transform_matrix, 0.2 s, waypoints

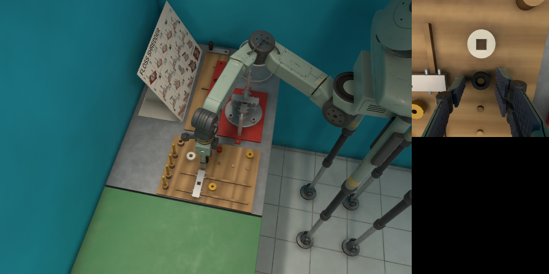R 677 194 831, 0 0 -100, 0 -100 0, 45. Base. Camera 534 832 2009, 11 -52 -84, -98 -21 0
matrix: 1.000 0.004 -0.001 0.677 0.004 -1.000 0.003 0.194 -0.001 -0.003 -1.000 0.831; gripper: 0.045
base: 0.000 0.000 0.000

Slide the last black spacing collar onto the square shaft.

matrix: 1.000 0.004 -0.001 0.677 0.004 -1.000 0.002 0.194 -0.001 -0.002 -1.000 0.828
